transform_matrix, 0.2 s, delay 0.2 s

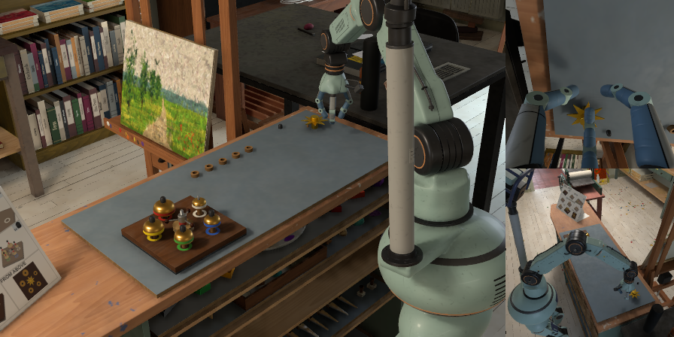R 514 -236 978, 0 0 -100, 37 93 0, 39, tips 0 -27 146, 24 14 147, -24 14 147. Base. Camera -750 1224 1877, 65 -58 -49, -67 -74 -3
matrix: -0.928 0.373 0.005 0.514 0.373 0.928 0.001 -0.236 -0.004 0.003 -1.000 0.978; gripper: 0.039; thumb: 0.000 -0.027 0.146; index: 0.024 0.014 0.147; middle: -0.024 0.014 0.147
base: 0.000 0.000 0.000

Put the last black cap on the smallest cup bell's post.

matrix: -0.928 0.373 0.005 0.518 0.373 0.928 0.002 -0.234 -0.004 0.003 -1.000 0.985; gripper: 0.042; thumb: 0.000 -0.029 0.146; index: 0.026 0.015 0.147; middle: -0.026 0.015 0.147
